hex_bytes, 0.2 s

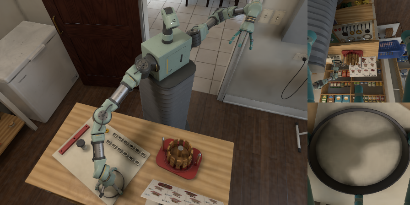R -308 1256 308, 0 100 0, -76 0 65, 142, tips 0 -87 144, 76 44 144, -75 44 143. L 560 916 1125, -28 82 -51, 96 29 -5, 142, tips 0 82 147, 71 -41 147, -71 -41 147. Base. Camera 1279, -3 81 58, 100 4 0

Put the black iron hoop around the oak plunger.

80080080080080080003980088382376A7A681D8997AB826800800800800800800000800800800800800800800800800800800800
